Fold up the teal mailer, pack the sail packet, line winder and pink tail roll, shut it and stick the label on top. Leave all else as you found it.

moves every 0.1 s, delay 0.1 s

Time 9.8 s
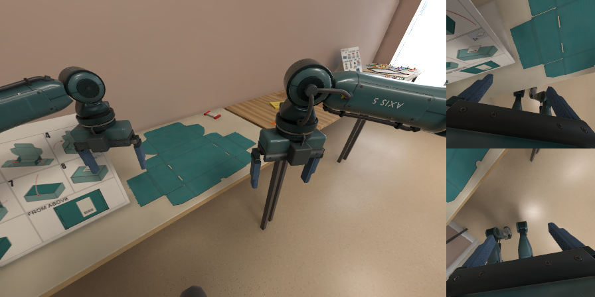C535 R532574324500600500599500514110e604531305 L432581341500600500599500515110e387535281

hold
R500497500 L500497500
R500490500e500491500 L500490500e500491500
R500482500e500482500 L500482500e500482500
R500476500e500477500 L500476500e500477500
R500476500e500477500 L500475500e500477500
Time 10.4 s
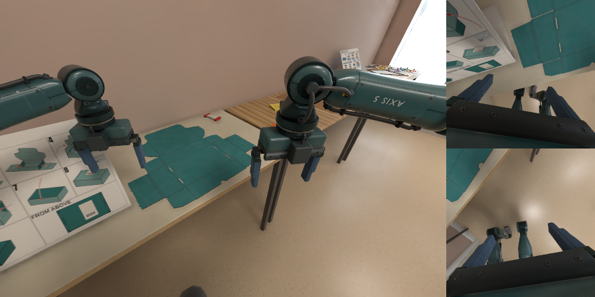C535 R532574324500600500599501514110e604532305 L432580341500600500599500515110e387536281

R500477500e500477500 L500477500e500478500
R500484500e501480500 L500484500e500480500
R500493500 L500494500
hold
hold
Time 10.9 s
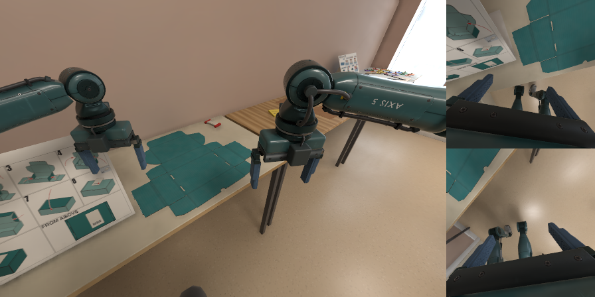C535 R532575324500600500599500514110e604531305 L432581341500600500599500515110e387535281

R500499500
hold
R498502500500500500484 L501501500500500500484
R487511502501502501500 L502509499501502499500
R475521505502503502469 L503518497502503498469
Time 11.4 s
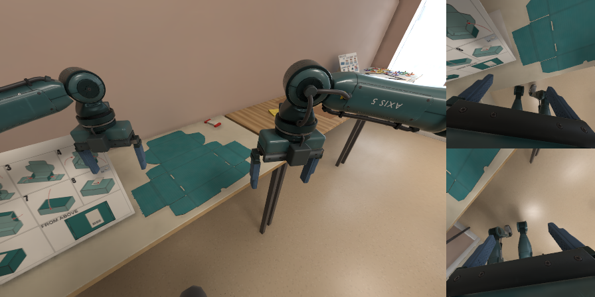C535 R532575324499600500599501514105e604531305 L432581341500600500599500514105e387535281

R468527506502503503500 L503523496502504497500
R467528506502504503471 L504524497502504497471
R468528505502504503500 L505523497502504497500
R468527505502504503474 L504523497502504498474
R469526505502503504500 L503523496503504498500
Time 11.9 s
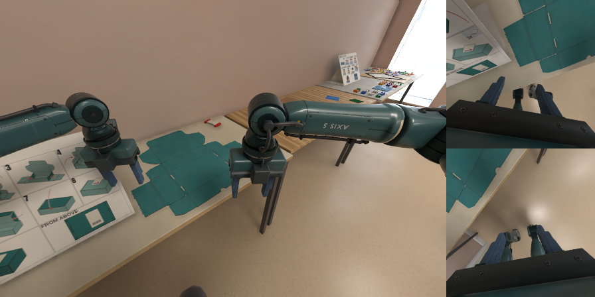C535 R515589327495600504600504507060e593537313 L435593339505600503600495507060e384541279

R468527506502503504476 L504524496503504497476
R468528506502504503500 L504523496502504497500
R468527506502504503477 L504523497502504497477
R469526506502504503500e473510508 L504523497502504497500e498507497
R469526505502504503477e473510507 L504523496502504498477
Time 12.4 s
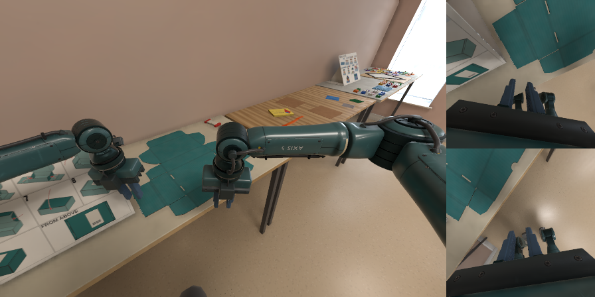C535 R498604330490599507600510500018e579544319 L437606337510599507599490499018e382547276

R468527505503504503500e474516505 L504522496502504498500
R471525505502503503500e476518503 L504521497502504497500
R482515503e486510501 L503513499
R494506501501501501500e497504500
Re501500500 L500499500
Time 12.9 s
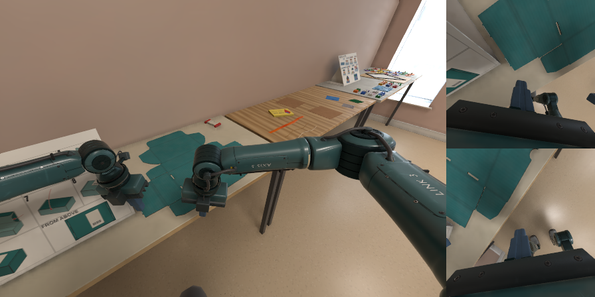C535 R485616333487599511599513495000e566552321 L439616336515598509599486493000e381551274

hold
hold
hold
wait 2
B501498502
B502495504
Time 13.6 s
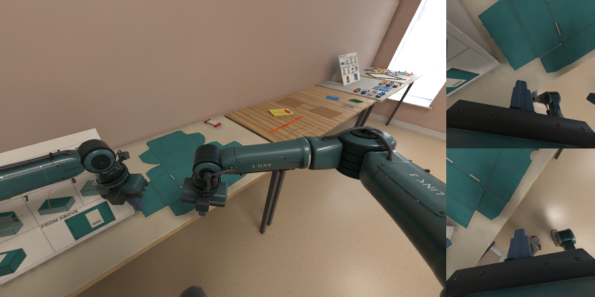C535 R485615333487598511599514495000e566551322 L439615336515599509599486493000e381551274

B504492507
B505489509
B506487511
B507484513
B509482515
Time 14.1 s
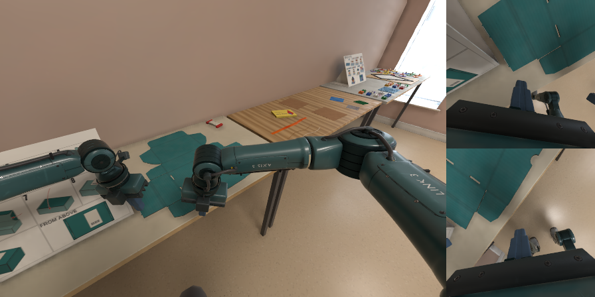C535 R485615333487598511599514495000e567551322 L439615336515598509599486493000e381551274

B510480517
B511478519
B512475520
B513473522
B514471524
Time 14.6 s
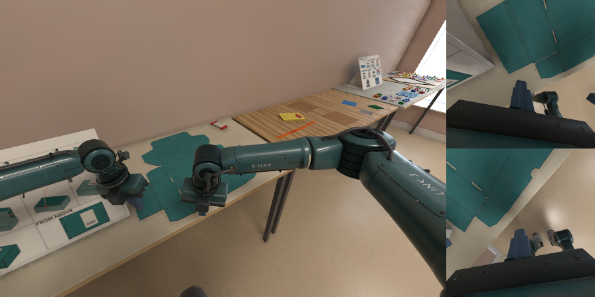C535 R485615333487598512599514495000e567551323 L439615336515598509599486493000e382551274

B515470526
B516468527
B516467528
B517465529
B518464531
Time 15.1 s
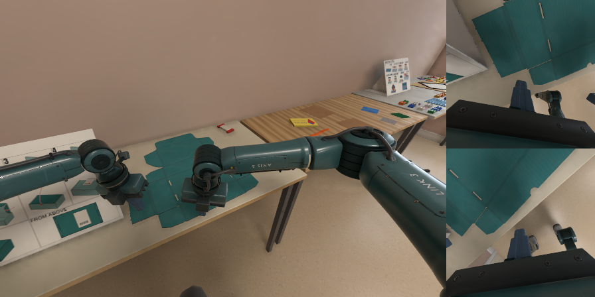C535 R485615333487598511599514495000e566551321 L439615336515599509599486493000e381551274

B519462532
B519462532
B519461533
B520460533
B520460533
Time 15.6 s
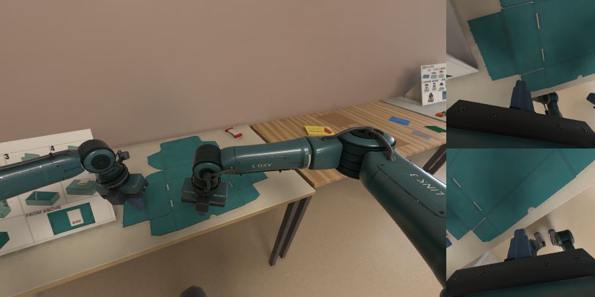C535 R485615333487598511599514495000e566551322 L439615336515598509599486493000e381551274

B520460534
B520460535
B520460534
B520460533
B520460533
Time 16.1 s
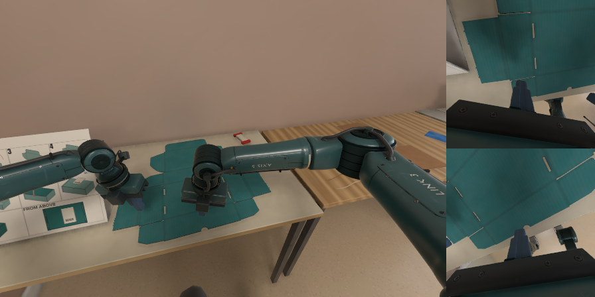C535 R485615333487598511599514495000e566551322 L439615336515598509599486493000e381551274

B519462533
B519462532
B518463531
B518464530
B517465529
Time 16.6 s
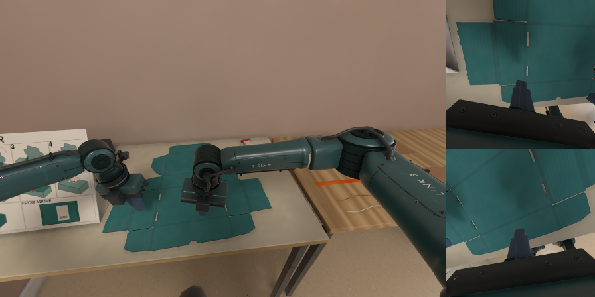C535 R485615333487598511599514495000e566551322 L439615336515599509599486493000e381551274

B516467528
B516468527
B515470526
B514472524
B512474522
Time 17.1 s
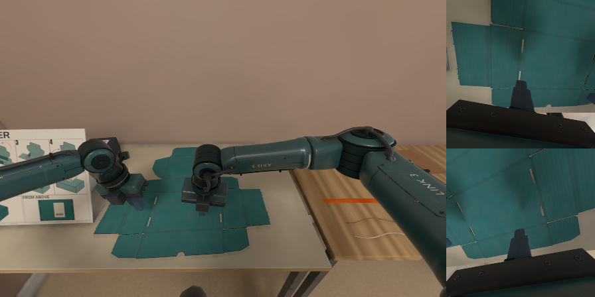C535 R485615333487598511599514495000e566551321 L439615336515599509599486493000e381551274

B512475520
B511478518
B510480517
B508483515
B507485513
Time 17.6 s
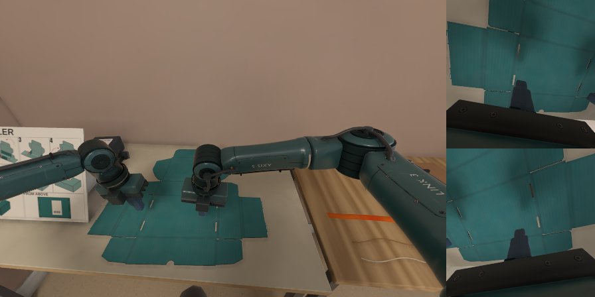C535 R485615333487598511599514495000e566551321 L439615336515599509599486493000e381551274

B506487510
B505490508
B503493506
B502496504
hold
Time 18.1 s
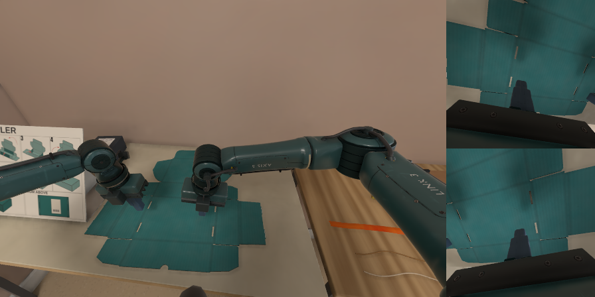C535 R485615333487598511599514495000e566551321 L439615336514599509599486493000e381551274

hold
hold
R503516500 L503517499
R505532501 L505533498
R505537501 L505538498500501500500
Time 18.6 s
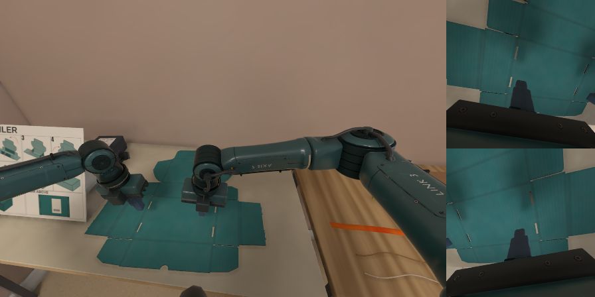C535 R486618333487598512599514495000e567552322 L439617336515598509599486493000e381552274

R504529500 L504530499
R502521500 L502522498
R501515500 L500515500
R500508500 L500508500
hold
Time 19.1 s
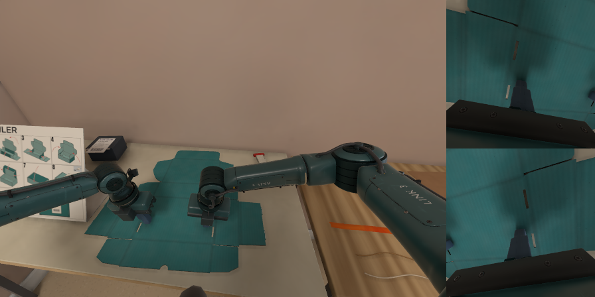C535 R487631333487598512599514495000e567559320 L441631335515598509599486492000e383558275

L500507500
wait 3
R501506500 L501507500
R507506501499498500500 L507507499500498500500
R515506502499496500500 L515507496500496500500
R528506504500494499500 L528507492500494499500e509502510
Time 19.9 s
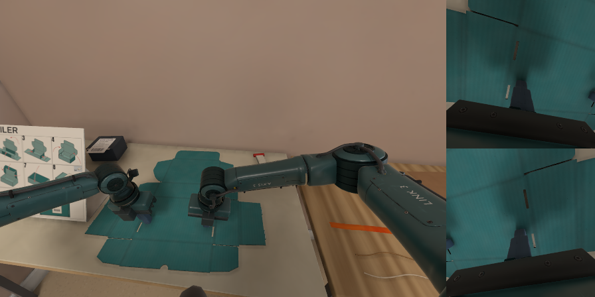C535 R488631334486598512599515497000e568560320 L441631335514599510599487493000e384559276

R538506506500492499500 L539507489499491499500e514506514
R542507507500490499500 L544507487499490499500e517508516
R541507506499490499500 L542508488499491499500
R497501501500501500500 L498501502500499500510
L498501502500499501505
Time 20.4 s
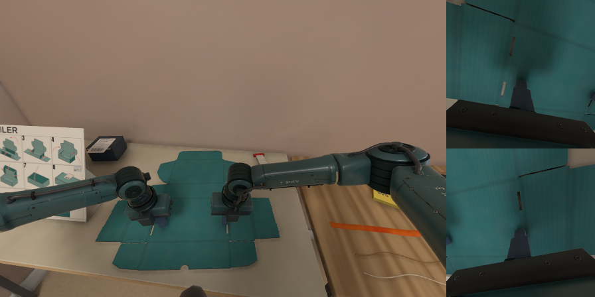C535 R504631336483598509598515512000e584557317 L454631332513598512599486503000e388560281

L498501502500500500500
hold
hold
hold
L500501500
R500500500499502499500 L499501500500500509500
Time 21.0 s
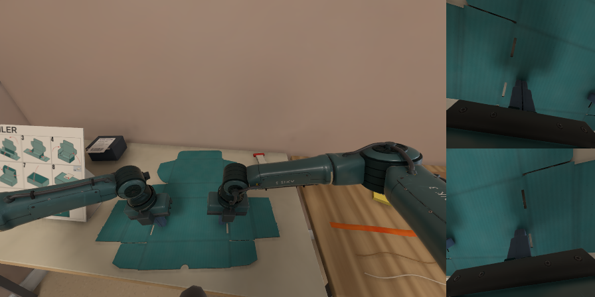C535 R499631335484598510599515507000e579558318 L453631332513599512599487504000e388559280

R499500500499503499500 L498501501499501519500
R499501500499503499500 L498502501499501517500
R499503500 L499503501
R501504500500500500500 L501504500
R503503500500498500500 L503504499500499500500
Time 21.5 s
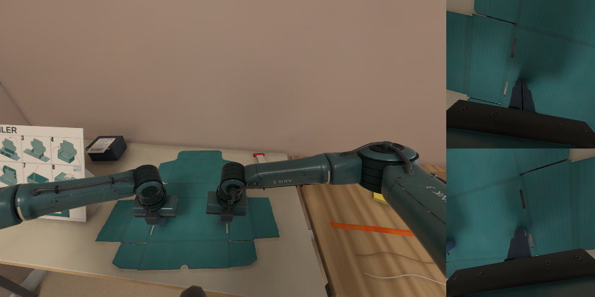C535 R499631335486599510599513503000e578558318 L452631332493599511600507503000e394558287

R505503500 L505504498
R507503501500499500500 L507504497499499500500
R508503501500499500500 L507504497499498500500
R508504501500498499500 L507504497
R508504501500498499500 L507504497500499499500
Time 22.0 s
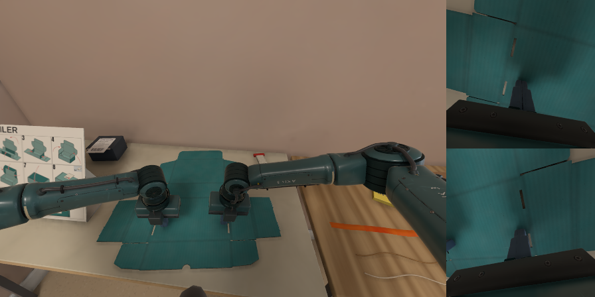C535 R501631336485598510599514505000e580558318 L455631332492599511600507505000e396559288

R508503501 L508504497500499499500
R508504501500499499500 L508504497499498499500
R508504501500498499500 L507504497
R508504502 L507504497499499499500
R508503502500499499500 L508504497500499499500
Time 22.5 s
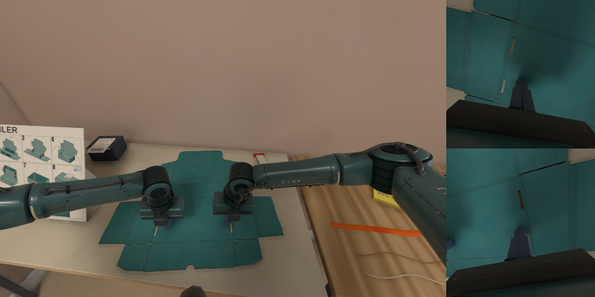C535 R504631336485598510599514509000e583557317 L457631331492599510599507508000e398559289

R508503501500498499500 L508504497500498499500
R508503501 L507504497
R508503501499499500500 L506504497499499500500
R508503501499499500500 L506504497499499500500
R508503501500498499500 L506504497499498500500
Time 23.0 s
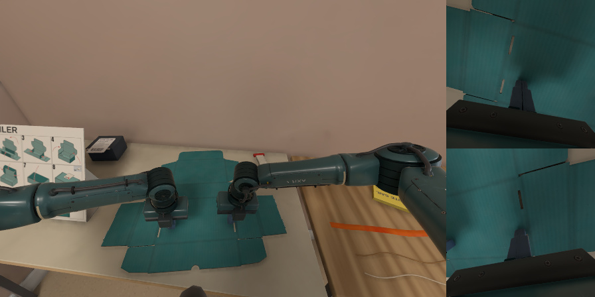C535 R507631336485598509598514511000e586557316 L461631330492599511599507511000e400560290

R508503501 L507504497
R508503502500499499500 L507504497500499500500
R508503502500499499500 L506504497500498500500
R508503502500498499500 L506504497
R508503501 L506504497499499499500
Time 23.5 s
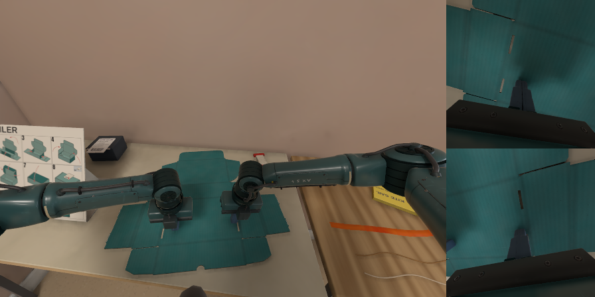C535 R509631337485598508598514514000e588556315 L464631329491599510599507514000e402561292

R507503501 L505504497499499499500e503499502
R505503501 L503504498
hold
L501504499
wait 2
R511490496 L492491492
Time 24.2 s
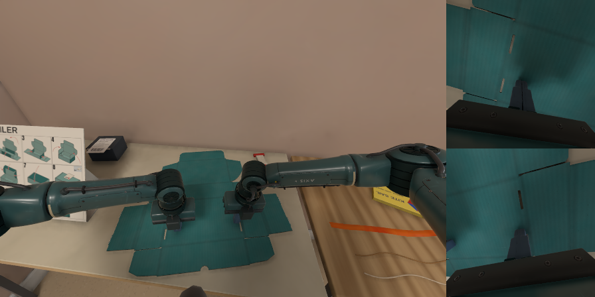C535 R511631337485598508598514515000e589556314 L465631329492599510599507515000e403560292

R521479491499500498500 L482480485499501499500
R529482484498500496500 L471482479498501498500
R534495478497501494500 L464495474497501497500
R538503475497502494500 L460503471496501497500
R539503476497502494500 L460503471496501497500
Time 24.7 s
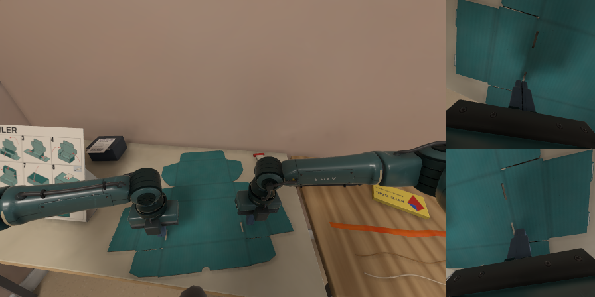C535 R523626330490599506599509514000e599552309 L454626320494600507599505514000e390557283

R540503475496502494500 L461502471496502497500e468491461
R537504477496501495500 L463503473497502498500
R527508483498501496500 L470508478497501498500
R516513489499501497500 L478513484
R507515495 L488516492
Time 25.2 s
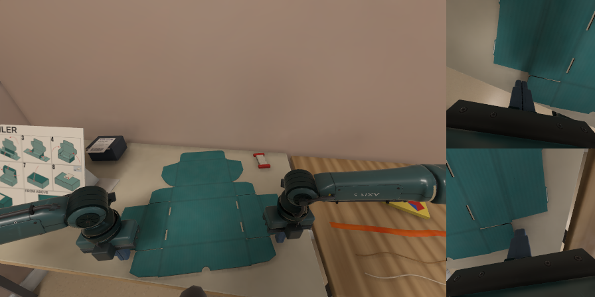C535 R542628318499600501599501511000e611551299 L435628306500600502599500511000e375554263

R502515499 L496515498
R500510500e496502503 L500510500
Re497498503
R499505500499500500500
hold
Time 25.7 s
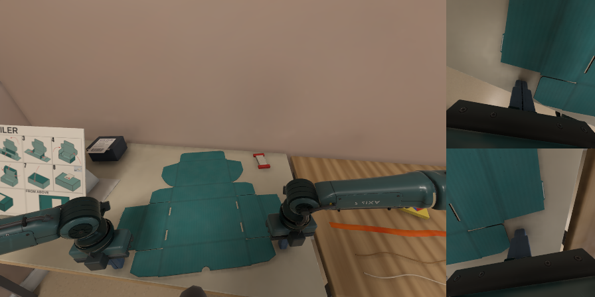C535 R543632317500600501599500510000e611552299 L432633304500600501599500511000e373555261

hold
R494503499 L510504502
R489502498 L519502502
R485502498 L522502503
R485502498 L517502502
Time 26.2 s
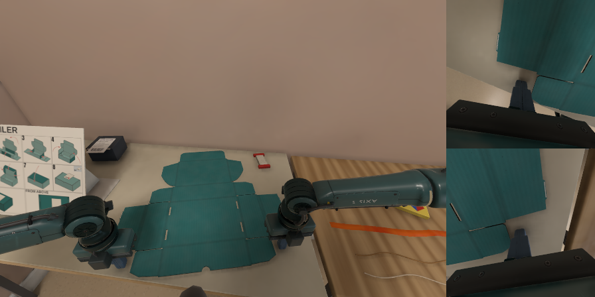C535 R542632317501600500599499510000e610552301 L435632304499600500599501511000e375556263

R488502499 L512502502
R491502499 L509502501500500499500
R492499499 L509499501
R492495499 L509496501
R491490499 L510490501
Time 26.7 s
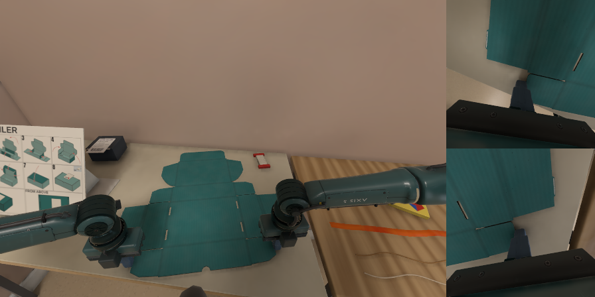C535 R539632316503600500599497510000e607553303 L438632304498600500599502511000e377557266

R490485499500499503500 L510485501
R488482499 L513482501
R487480499 L514480501
R485481499 L516480502e503491508
R483483498 L518483502
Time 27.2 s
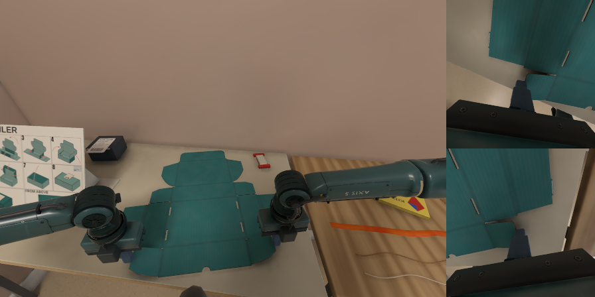C535 R537624316502600500599498511000e607550304 L440625304498600500599502511000e377555268

R483487498 L518487502
R487493499 L514493502
R505503501 L496503500
R523513503 L477514498
R525524503 L474525497
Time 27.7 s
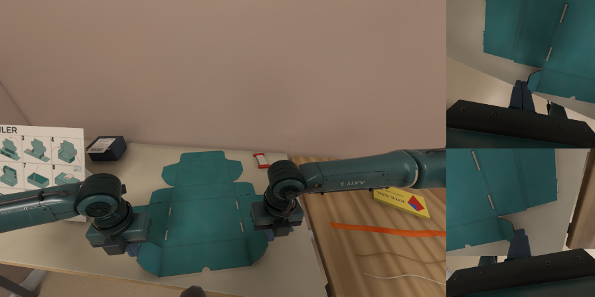C535 R533619316501600500599499511000e605548305 L445619305499600500599501511000e379552270

R516531502 L483531497
R508523501 L492523499
R503508500
hold
hold
